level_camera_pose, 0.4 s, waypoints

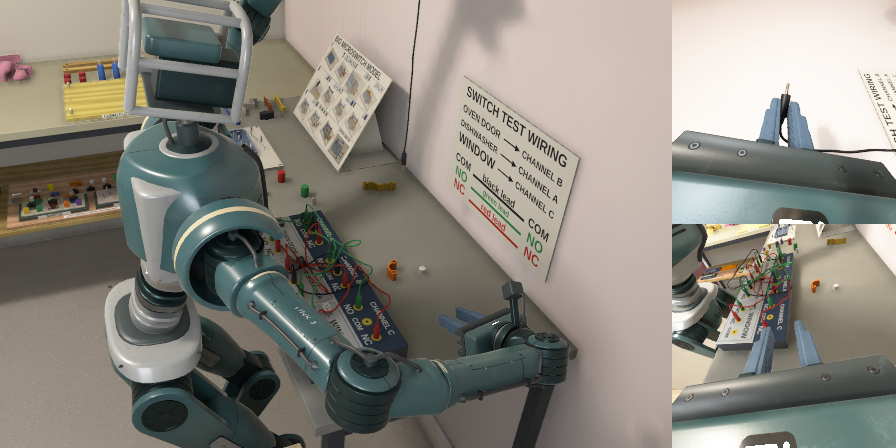R 226 759 822, -48 37 80, 86 0 51, 27. L 155 231 1265, 77 7 -63, 6 98 18, 11. Base. Camera 1750, 2 57 82, 100 -3 0
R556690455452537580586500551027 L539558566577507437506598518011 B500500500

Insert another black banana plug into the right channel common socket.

L544564528554502416540587527000
